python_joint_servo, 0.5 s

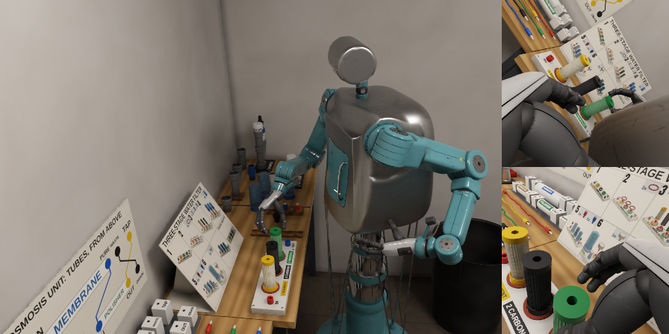R joints 13 29 -47 123 18 -59 59, 352 -14 146, -9 52 -85, 99 17 0, 56, tips 15 12 125, 24 82 125, 6 82 125. L joints -66 -13 37 121 118 -82 -12, 63 203 218, 24 -97 3, -91 -22 34, 96, tips 15 12 123, 21 -106 124, 4 -106 125. Torso joints 419. Base. Camera 556 1287 1017, -10 -90 -42, -98 15 -9
right.servo_j([0.221, 0.501, -0.820, 2.145, 0.306, -1.037, 1.025])
right.gripper.move(0.056)
right.move_thumb(0.015, 0.012, 0.125)
right.move_index(0.024, 0.082, 0.125)
right.move_middle(0.006, 0.082, 0.125)
left.servo_j([-1.160, -0.226, 0.654, 2.113, 2.065, -1.433, -0.211])
left.gripper.move(0.096)
left.move_thumb(0.015, 0.012, 0.123)
left.move_index(0.021, -0.106, 0.124)
left.move_middle(0.004, -0.106, 0.125)
torso.move(0.419)
base.move(0.000, 0.000, 0.000)

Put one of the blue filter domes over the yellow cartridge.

right.servo_j([0.266, 0.504, -0.794, 2.237, 0.351, -1.155, 1.044])
right.gripper.move(0.057)
right.move_thumb(0.015, 0.011, 0.125)
